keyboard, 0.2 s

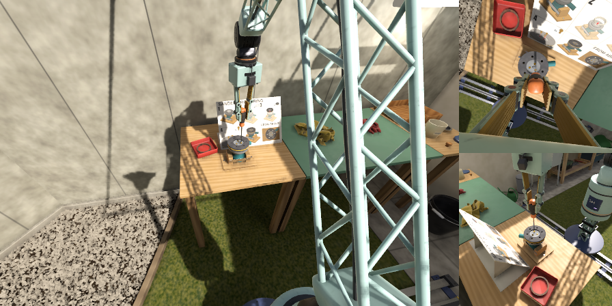R 65 463 792, 0 100 0, 89 0 46, 31. Base. Camera 778, 0 67 74, 100 0 0

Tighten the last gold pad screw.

> q18 x30
